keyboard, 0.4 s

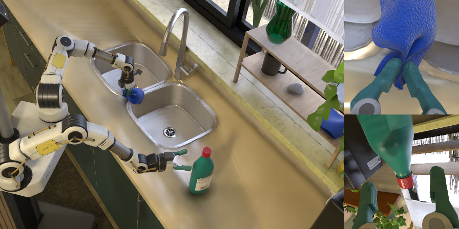R 170 1354 1015, 98 3 18, -18 0 98, 72. L -112 1514 1556, 0 100 0, 53 0 -85, 2. Camera 2468, 6 73 68, 100 -8 0

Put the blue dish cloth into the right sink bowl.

L> d5 r34 s7 z3
